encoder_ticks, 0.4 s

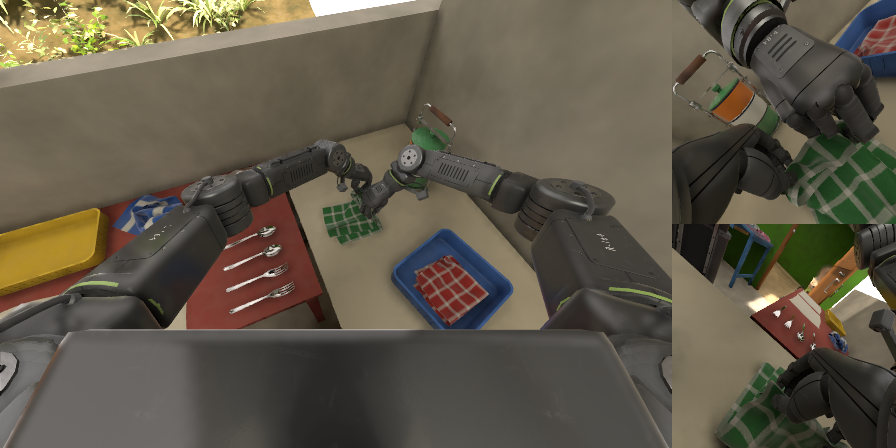R joints 65 35 -90 74 114 -62 -86, 494 -111 897, 0 2 -100, -36 93 2, 0, tips 14 35 103, 19 48 105, 4 47 104, -8 36 47, -18 35 43. L joints 63 5 -81 52 83 -44 -32, 582 -79 898, 1 0 -100, -35 94 -1, 0, tips 14 -34 103, 19 -47 105, 5 -45 104, -9 -36 47, -18 -35 42. Torso joints 828. Base. Head 0 60. Camera 122 -1 1481, 50 0 -87, 0 -100 0
2792,2443,1026,2889,3344,1341,1075,0,14,35,103,19,48,105,4,47,104,-8,36,47,-18,35,43,2760,2104,1121,2637,2997,1549,1687,0,14,-34,103,19,-47,105,5,-45,104,-9,-36,47,-18,-35,42,828,0,0,2048,2048,2730

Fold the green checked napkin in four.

2787,2417,998,2902,3338,1388,1110,0,14,47,97,18,40,102,4,40,101,-8,35,47,-18,34,43,2752,2159,1094,2693,3018,1566,1674,0,14,-48,97,18,-38,102,4,-39,101,-9,-36,47,-18,-34,43,827,0,0,2048,2049,2730
